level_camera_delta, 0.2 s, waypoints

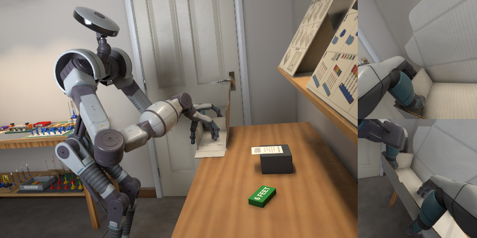R 71 468 1472, -4 100 5, 94 2 33, 99, tips 22 -2 153, 30 118 155, 6 116 156. L 156 441 1673, 45 89 1, -81 42 -40, 56, tips 23 -21 153, 29 -98 154, 5 -96 154. Base. Camera 495, -3 23 97, 99 13 0

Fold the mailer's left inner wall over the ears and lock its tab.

R498504499500500504501t499501500i500500500m501502499 L500502500502503499498t492499499i501502500m500500500 B500500500
